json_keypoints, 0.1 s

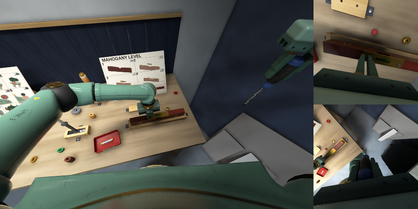R 333 -372 432, 0 -2 -100, -30 -95 2, 29. L 416 19 81, 0 0 -100, 17 -99 0, 8. Base. Head -4 54. Camera 107 -4 628, 58 -4 -81, -6 -100 0
{"right": {"points": [332.5, -369.7, 552.3, 340.4, -348.7, 431.9, 325.5, -395.6, 432.8]}, "left": {"points": [416.3, 19.1, 201.1, 418.6, 5.0, 81.1, 413.8, 32.6, 81.1]}, "base": [0.0, 0.0, 0.000], "head": [-0.063, 0.950]}

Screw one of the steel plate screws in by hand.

{"right": {"points": [333.2, -370.3, 552.1, 336.6, -363.1, 432.0, 330.5, -382.2, 432.3]}, "left": {"points": [416.7, 18.2, 201.7, 414.2, 8.2, 81.7, 420.6, 27.1, 81.7]}, "base": [0.1, -0.1, 0.000], "head": [-0.064, 0.949]}
